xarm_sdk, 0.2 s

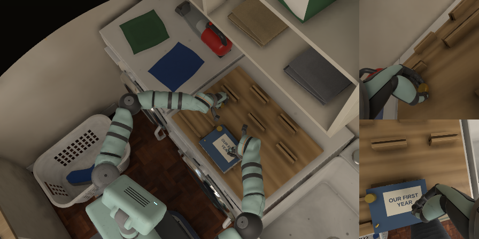R 554 64 945, -42 67 -62, 33 -52 -79, 0, tips 12 32 103, 18 40 105, 4 40 104. L 675 271 881, 0 0 -100, -98 -18 0, 18, tips 13 -24 104, 20 -55 105, 6 -55 105. Base. Camera 277 -300 2485, 12 37 -92, 79 -60 -13
right.set_servo_cartesian([553.7, 63.9, 945.2, -128.0, -0.1, 32.0])
right.set_gripper_position(0)
right.move_thumb(12.1, 32.1, 103.0)
right.move_index(17.5, 40.2, 104.8)
right.move_middle(3.6, 40.0, 104.3)
left.set_servo_cartesian([675.4, 270.6, 881.2, 179.8, 0.2, -79.9])
left.set_gripper_position(190)
left.move_thumb(12.7, -24.4, 103.8)
left.move_index(20.1, -55.1, 104.8)
left.move_middle(5.7, -55.1, 104.7)
base.move(0.0, 0.0, 0.0)

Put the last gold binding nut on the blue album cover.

right.set_servo_cartesian([553.9, 63.8, 945.0, -128.0, -0.1, 32.0])
right.move_thumb(12.9, 34.3, 102.3)
right.move_index(17.5, 40.6, 104.5)
right.move_middle(2.8, 41.0, 104.6)
left.set_servo_cartesian([675.4, 270.7, 882.7, 179.8, 0.2, -79.9])
left.set_gripper_position(33)
left.move_thumb(13.2, -34.6, 101.0)
left.move_index(19.1, -48.8, 103.0)
left.move_middle(5.5, -49.7, 102.8)
